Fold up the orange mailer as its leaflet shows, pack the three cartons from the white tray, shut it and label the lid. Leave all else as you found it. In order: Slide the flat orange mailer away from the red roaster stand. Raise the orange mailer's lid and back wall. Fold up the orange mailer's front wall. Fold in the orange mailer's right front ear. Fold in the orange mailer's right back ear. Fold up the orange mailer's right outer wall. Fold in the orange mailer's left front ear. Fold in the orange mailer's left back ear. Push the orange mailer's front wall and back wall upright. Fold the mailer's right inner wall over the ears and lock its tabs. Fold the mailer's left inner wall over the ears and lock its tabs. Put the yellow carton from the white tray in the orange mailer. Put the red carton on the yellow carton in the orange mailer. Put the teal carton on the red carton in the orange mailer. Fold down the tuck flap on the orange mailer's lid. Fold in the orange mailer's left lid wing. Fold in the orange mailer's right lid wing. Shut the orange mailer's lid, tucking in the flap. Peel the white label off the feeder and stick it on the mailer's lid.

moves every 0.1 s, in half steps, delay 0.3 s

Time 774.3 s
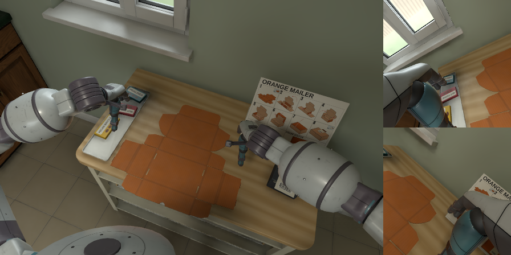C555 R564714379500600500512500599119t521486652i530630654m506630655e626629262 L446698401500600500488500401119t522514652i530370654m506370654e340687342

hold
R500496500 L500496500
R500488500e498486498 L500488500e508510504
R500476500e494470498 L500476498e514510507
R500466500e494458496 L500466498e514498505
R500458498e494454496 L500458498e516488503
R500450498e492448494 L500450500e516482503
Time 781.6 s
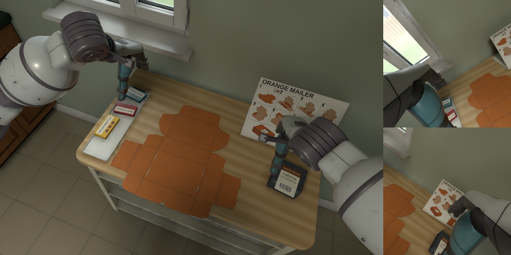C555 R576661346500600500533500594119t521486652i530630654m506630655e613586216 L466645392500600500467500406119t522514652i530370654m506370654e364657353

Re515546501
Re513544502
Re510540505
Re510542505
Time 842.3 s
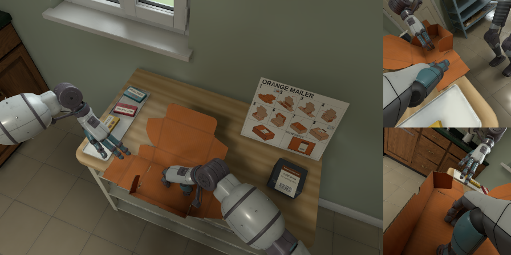C555 R503745347500600500413500549056t521520653i530596655m506596654e599691250 L420738391486599506409485539035t572372592i537323619m506310625e327675324

L559526494499496490500
L538520470498500488500e496514489
L504516458499500490500e469502477
Rm500501500 L480508454499500492500
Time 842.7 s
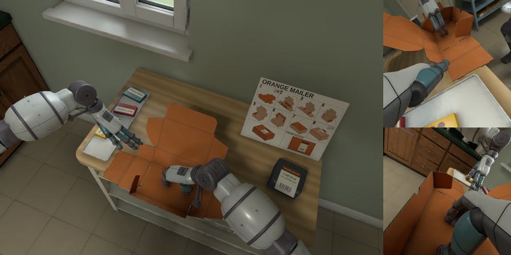C555 R504745347500600500413500549056t522520653i530596654m506596654e599691250 L431745402484599504406484529035t572372592i537323620m506310625e339682331

L475498452
L483488453
L497484455i502499499
L508482457
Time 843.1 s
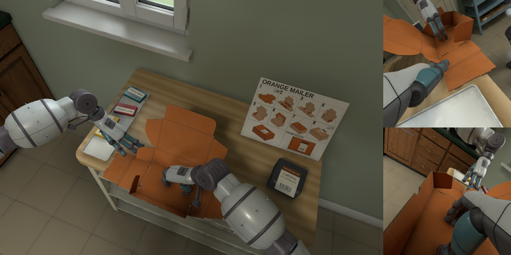C555 R504745347500600500413500549056t522520653i530596654m506596654e599691250 L433748393491600503405491528035t572372592i537323620m506310625e334683327

L521484459
L531488462
L539492467i501499498
L546496475i500500499
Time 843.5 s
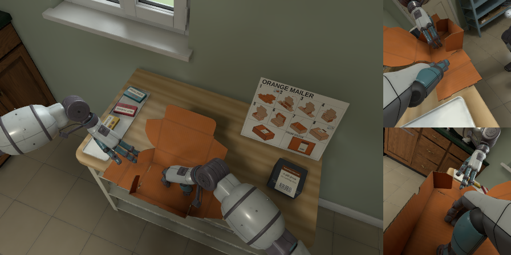C555 R503745347500600500413500549056t521520653i530596654m506596654e599691250 L432744383492600503405491528035t572372592i538323620m506310625e327680322

Rt501502501m500500501 L552502486i499500500
L556510495m501499499e535516522
L555516506
L548518515i500501501
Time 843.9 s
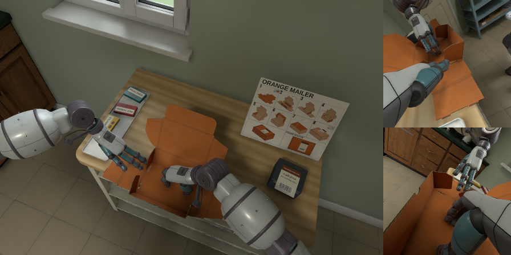C555 R503745347500600500413500549056t521520653i530596654m506596654e599691250 L439742375492600503405491528035t572372592i539322619m505311627e328682322

L530514513m500499499
Rt501502500
Rm500499500
Lm499499499
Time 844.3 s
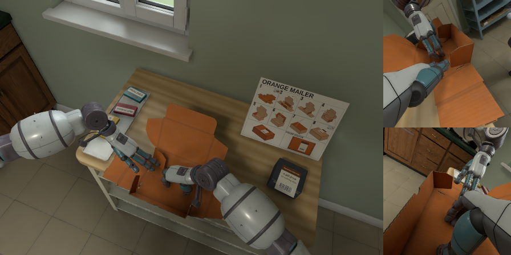C555 R503745347501600500413501549056t521520654i530596655m506596655e599691250 L451744376492600502405491529035t572372592i538322619m507310626e337686327

hold
Lm499499498
Rt501502499 L496500501m499501500
L474490492m498501500
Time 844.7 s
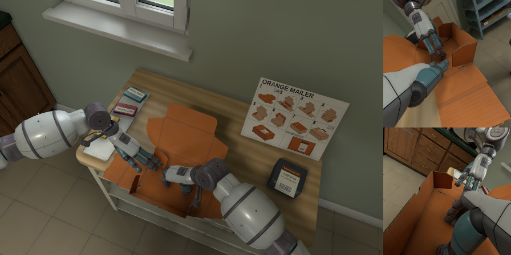C555 R503745347501600500413501549056t521520654i530596655m506596655e599691250 L452745376492600503405491529035t572372592i538323620m507310625e338686327

L450482486
Ri500500501 L435486495m499501501
L432494511
L435500525500500500500m501500501
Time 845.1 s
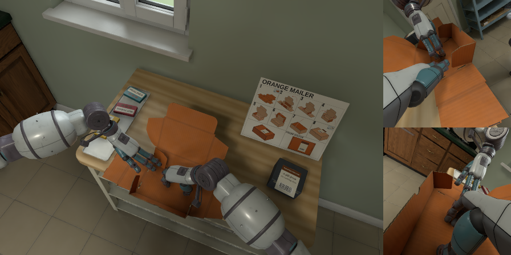C555 R503745347500600500413500549056t521520653i530596655m506596655e599691250 L450744375492600503405491529035t572372592i538323620m507310625e336685326

Ri500501500m500501500 L435500527506502498500
Rm500501500 L426486511517504494500e436452457
L416472491524504489500
Rt501503501 L429466485519498489500
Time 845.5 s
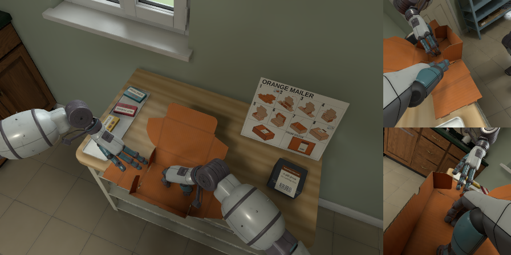C555 R503745347499600501413499549056t521519653i530595655m506595655e599691250 L435742376492600503405492529035t572372592i538323620m506311625e326680321

L454476489507492491500
L487488498493486492500
L508498506480480492500
Ri501501500 L517502507474476492500
